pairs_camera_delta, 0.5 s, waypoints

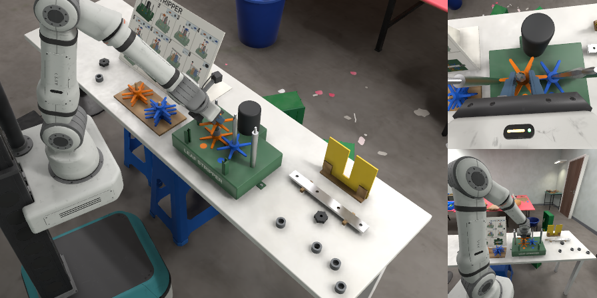R -22 -97 1552, 39 27 88, 69 55 -47, 27. Base. Camera 1252, 1 -66 -75

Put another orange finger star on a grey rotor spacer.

position x=-1 y=+19 z=+22 rotation rx=+0.0 ry=+0.0 rz=+0.0 grip=-10 | base forward=+0 left=+0 turn_left=+0.0
